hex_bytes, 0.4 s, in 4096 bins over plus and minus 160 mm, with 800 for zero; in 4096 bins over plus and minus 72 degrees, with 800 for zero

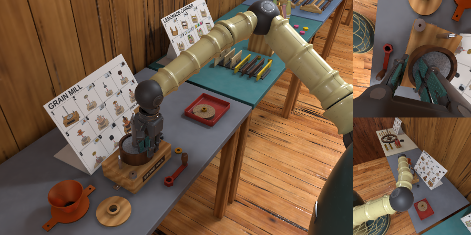R -96 773 782, -7 100 5, -82 -8 56, 28. Base. Camera 903, 0 63 77, 100 0 0

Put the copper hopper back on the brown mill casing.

80A800704800800800C17800800800
